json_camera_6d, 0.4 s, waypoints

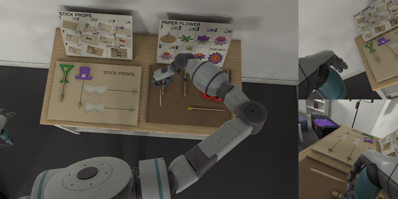R 67 -81 1499, -2 49 87, -100 -5 1, 0, tips 24 47 133, 27 68 135, 9 55 86. L -674 138 1227, -2 24 97, 13 96 -23, 119, tips 21 14 152, 30 -130 154, 6 -130 154. Base. Camera 1504, 1 -24 -97
{"right": {"position": [0.067, -0.081, 1.499], "rotation": [-0.045, 0.870, -0.491, -0.999, -0.047, 0.009], "gripper": 0.000, "thumb": [0.024, 0.047, 0.133], "index": [0.027, 0.068, 0.135], "middle": [0.009, 0.055, 0.086]}, "left": {"position": [-0.674, 0.138, 1.227], "rotation": [0.992, -0.121, 0.046, 0.129, 0.964, -0.233], "gripper": 0.119, "thumb": [0.021, 0.014, 0.152], "index": [0.030, -0.130, 0.154], "middle": [0.006, -0.130, 0.154]}, "base": [0.000, 0.000, 0.000]}

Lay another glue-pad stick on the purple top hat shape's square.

{"right": {"position": [-0.083, -0.077, 1.495], "rotation": [-0.058, 0.868, -0.494, -0.998, -0.062, 0.008], "gripper": 0.000, "thumb": [0.024, 0.050, 0.132], "index": [0.027, 0.065, 0.134], "middle": [0.009, 0.055, 0.085]}, "left": {"position": [-0.674, 0.138, 1.226], "rotation": [0.992, -0.121, 0.046, 0.129, 0.964, -0.232], "gripper": 0.119, "thumb": [0.021, 0.014, 0.152], "index": [0.030, -0.130, 0.154], "middle": [0.006, -0.130, 0.154]}, "base": [0.000, 0.000, 0.000]}
